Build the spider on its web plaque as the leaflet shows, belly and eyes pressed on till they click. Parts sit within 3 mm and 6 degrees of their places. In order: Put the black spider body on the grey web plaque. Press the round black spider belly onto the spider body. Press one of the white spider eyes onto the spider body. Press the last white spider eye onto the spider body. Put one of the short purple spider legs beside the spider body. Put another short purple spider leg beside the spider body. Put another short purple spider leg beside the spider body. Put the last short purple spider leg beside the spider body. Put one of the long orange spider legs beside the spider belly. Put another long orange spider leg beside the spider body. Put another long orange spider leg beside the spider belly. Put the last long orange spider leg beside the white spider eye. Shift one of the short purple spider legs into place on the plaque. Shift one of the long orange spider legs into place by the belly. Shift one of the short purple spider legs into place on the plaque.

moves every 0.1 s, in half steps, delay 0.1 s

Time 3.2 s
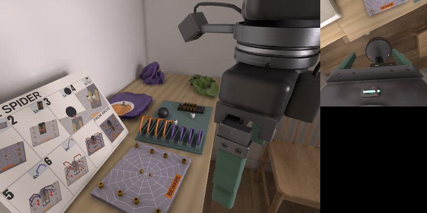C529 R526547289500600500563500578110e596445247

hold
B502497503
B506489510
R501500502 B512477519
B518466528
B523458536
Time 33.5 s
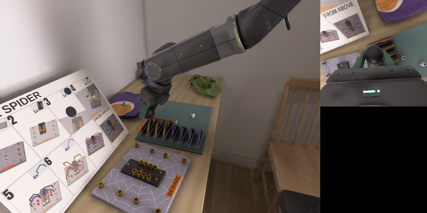C529 R484589383466591523554499584050e567485322

R458500372496476498500
R462512386496478498500
R470526404498482497500
R481544435499488498500
R491558464499494498500
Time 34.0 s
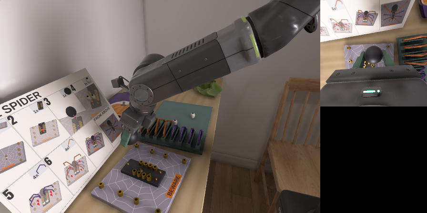C529 R474593353464592514537500593050e563485313

R496558486
R501548497
R501530502
R503514501
R502504499
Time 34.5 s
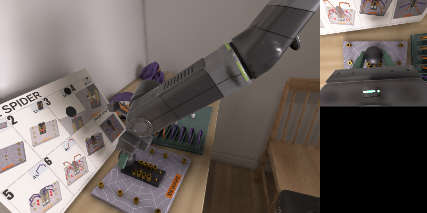C529 R473605350465593513536500593050e556489314

hold
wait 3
R503498501
R504498502
hold
hold
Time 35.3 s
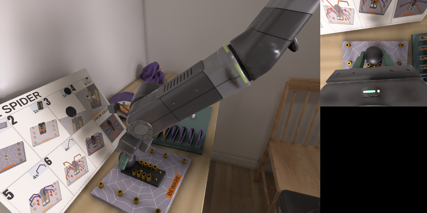C529 R473606350465593513536500593050e556489314

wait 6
R502500499
R502502499
R500504500
R500506500
R500508500
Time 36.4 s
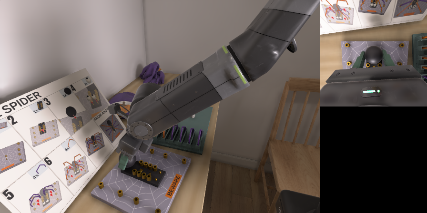C529 R473606350465593513536500593050e555489314

R502508499
R502508499
R502508499
R502506499
R503508501
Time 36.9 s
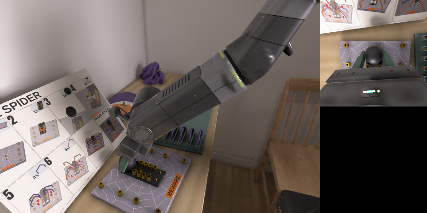C529 R473609350465593514536500593050e554490315

R503510501
R503514501
R503516501
R500500500500500500500
hold
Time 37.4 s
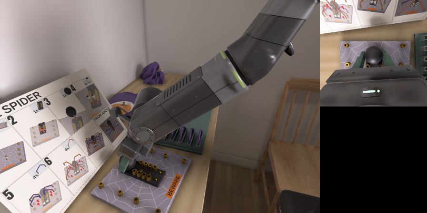C529 R473609350464592514536500593050e553490315

R500500500
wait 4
R503502501
hold
R503506501499500498500
R502508499
R502512499
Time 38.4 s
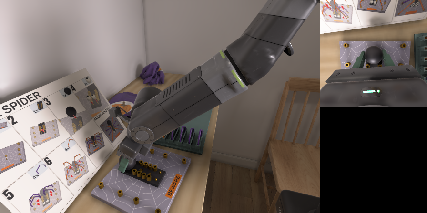C529 R472609350464592514536500593050e554490315

R502516499
R503518501
R503522501
R502522499
R502526499
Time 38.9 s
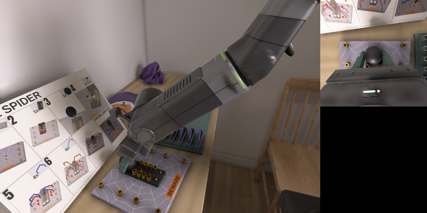C529 R473609350464592514536500593050e553490315

R502528499
R502528499
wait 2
R502522499
R502518499
R502512499
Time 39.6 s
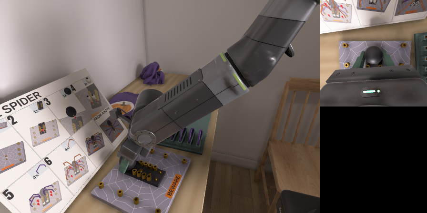C529 R473610350463592515536499593050e553491315

R502506499
R502504499
R502500499497500499514
hold
hold
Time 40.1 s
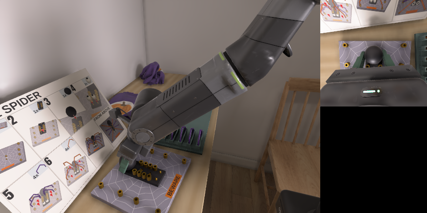C529 R473610350464592514536500593050e553490315

hold
R500498500500500500500
hold
hold
R503490501
R503480501
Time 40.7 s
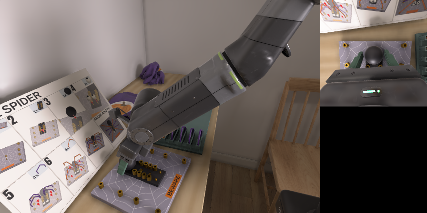C529 R472610350465593513536500593064e553490315

R502464499
R503450501
R507444508502496499500
R515444522504492500500
R529454546508484498500
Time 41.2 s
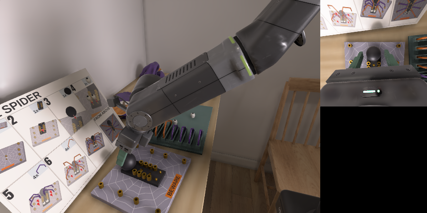C529 R473598351464592514534499594064e562486314

R547466570514476496470
R561478594519468493500
R569488608525464490500
R572492613527462487500
R574492612526462485500
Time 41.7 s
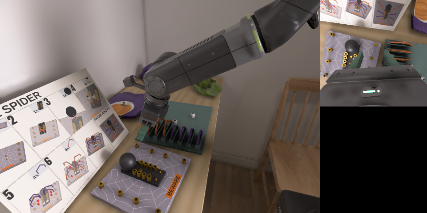C529 R486591371465592518510485598057e569483319

R574494612519460485500
R575498609511458487500
R570504601494458490500
R563510586477458492500
R551524568464462498500
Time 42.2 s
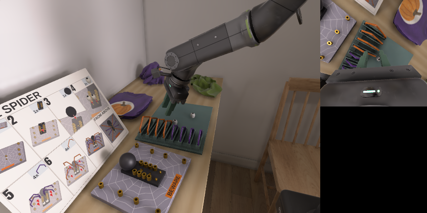C529 R507591403469594512467478592034e573486337

R539538547462468501500
R525552527471478503500
R514562513483488503500
R506558503
R502548499
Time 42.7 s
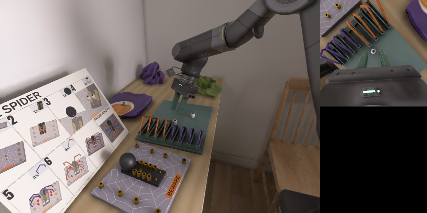C529 R514604413468593480448500585034e568497356

R502530496500500500500
R501514497
hold
hold
hold
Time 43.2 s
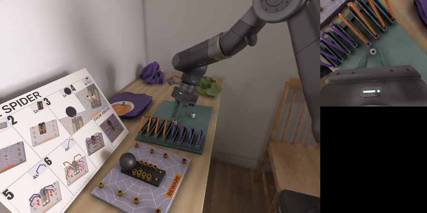C529 R514610413468593480448501585034e566499358

hold
hold
R501498497
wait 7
R502498496
R502500496
R502508496
R502516496502500499500
R502516496
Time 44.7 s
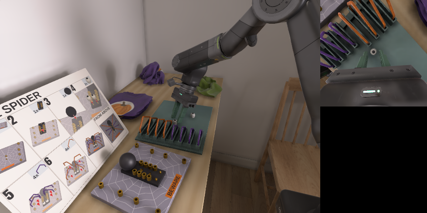C529 R515612413468593480448500585034e566499358

R501510497
hold
hold
R501498497501500502474
hold
